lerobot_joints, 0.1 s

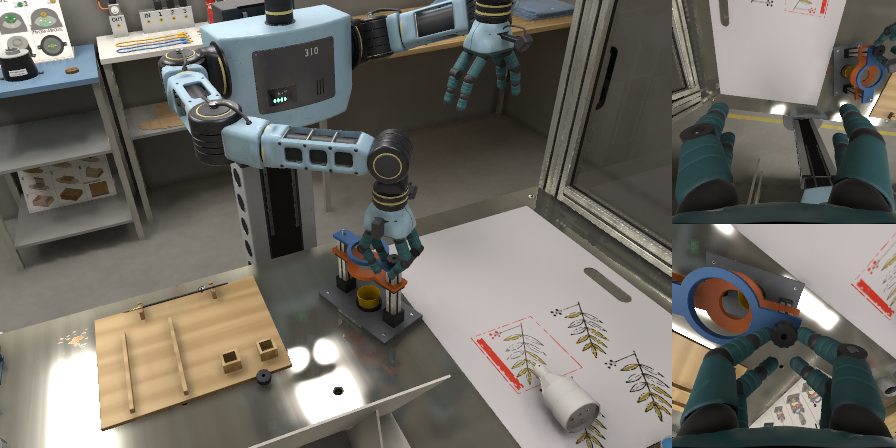R joints 88 11 -89 58 -92 89 -161, 574 -52 173, 0 1 -100, 88 48 0, 23, tips 19 -19 131, 19 20 131, -19 14 130, -19 -14 130. L joints 110 42 -79 86 -76 115 -42, 481 216 406, 0 0 -100, 0 -100 0, 112, tips 19 66 131, 19 -66 131, -19 -66 131, -19 66 131. Torso joints 721. Base. Camera 1202 -488 794, -73 38 -57, 49 87 -4
{"right_j1.pos": 87.7, "right_j2.pos": 10.7, "right_j3.pos": -88.8, "right_j4.pos": 58.1, "right_j5.pos": -92.0, "right_j6.pos": 88.8, "right_j7.pos": -161.2, "right_grip.pos": 21, "right_thumb_x.pos": 18.8, "right_thumb_y.pos": -19.3, "right_thumb_z.pos": 130.7, "right_index_x.pos": 18.6, "right_index_y.pos": 19.8, "right_index_z.pos": 130.6, "right_middle_x.pos": -18.6, "right_middle_y.pos": 14.4, "right_middle_z.pos": 129.6, "right_ring_x.pos": -18.6, "right_ring_y.pos": -14.4, "right_ring_z.pos": 129.5, "left_j1.pos": 110.4, "left_j2.pos": 42.2, "left_j3.pos": -79.0, "left_j4.pos": 85.7, "left_j5.pos": -75.5, "left_j6.pos": 115.2, "left_j7.pos": -41.8, "left_grip.pos": 100, "left_thumb_x.pos": 18.6, "left_thumb_y.pos": 66.1, "left_thumb_z.pos": 131.0, "left_index_x.pos": 18.6, "left_index_y.pos": -66.1, "left_index_z.pos": 131.0, "left_middle_x.pos": -18.6, "left_middle_y.pos": -66.1, "left_middle_z.pos": 131.0, "left_ring_x.pos": -18.6, "left_ring_y.pos": 66.1, "left_ring_z.pos": 131.0, "t1.pos": 721.5, "forward.pos": 0.0, "left.pos": 0.0, "turn_left.pos": 0.0}

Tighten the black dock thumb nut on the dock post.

{"right_j1.pos": 87.6, "right_j2.pos": 10.9, "right_j3.pos": -88.9, "right_j4.pos": 58.4, "right_j5.pos": -92.0, "right_j6.pos": 88.8, "right_j7.pos": -159.0, "right_grip.pos": 5, "right_thumb_x.pos": 18.8, "right_thumb_y.pos": 10.7, "right_thumb_z.pos": 113.7, "right_index_x.pos": 18.6, "right_index_y.pos": -23.2, "right_index_z.pos": 101.6, "right_middle_x.pos": -18.6, "right_middle_y.pos": -24.6, "right_middle_z.pos": 101.6, "right_ring_x.pos": -18.6, "right_ring_y.pos": 24.6, "right_ring_z.pos": 101.5, "left_j1.pos": 110.4, "left_j2.pos": 42.2, "left_j3.pos": -79.0, "left_j4.pos": 85.8, "left_j5.pos": -75.5, "left_j6.pos": 115.3, "left_j7.pos": -41.7, "left_grip.pos": 100, "left_thumb_x.pos": 18.6, "left_thumb_y.pos": 66.1, "left_thumb_z.pos": 131.0, "left_index_x.pos": 18.6, "left_index_y.pos": -66.1, "left_index_z.pos": 131.0, "left_middle_x.pos": -18.6, "left_middle_y.pos": -66.1, "left_middle_z.pos": 131.0, "left_ring_x.pos": -18.6, "left_ring_y.pos": 66.1, "left_ring_z.pos": 131.0, "t1.pos": 721.5, "forward.pos": 0.1, "left.pos": 0.0, "turn_left.pos": 0.0}
